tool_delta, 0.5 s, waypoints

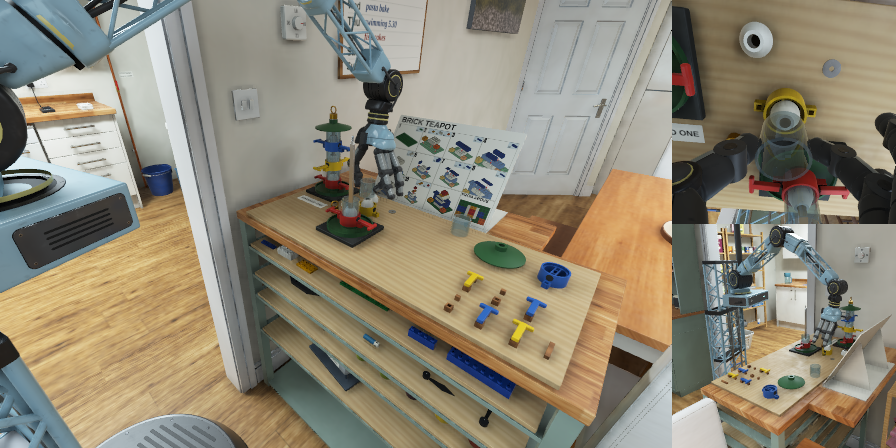R 101 359 920, -10 99 -12, 76 0 -65, 44, tips 0 -35 175, 30 94 176, 0 32 178, -30 102 174. Camera 471, 0 48 88, 100 -1 0

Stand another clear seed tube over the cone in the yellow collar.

R508501525499491500484t500511497i500500500m500483495r500506496
